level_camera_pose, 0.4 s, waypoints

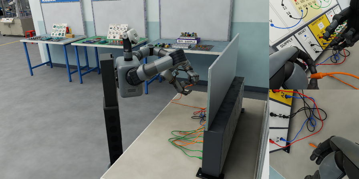R 373 742 1752, 89 20 42, 2 88 -47, 37, tips 17 20 124, 26 73 125, 6 74 125, -13 41 67. L 428 772 1851, 5 93 -36, -42 35 84, 0, tips 17 -33 107, 25 -55 108, 6 -45 64, -14 -43 57. Base. Camera 921, -2 39 92, 100 6 0
R593685688589520542502588453037t500500500i500500500m500500500r500500500 L607693713505593464458535584000t500500500i500500500m500500500r500500500 B500500500

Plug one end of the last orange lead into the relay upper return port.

R591690707584517551506591459037 L607696713505593464458534584000t504491496i499508496
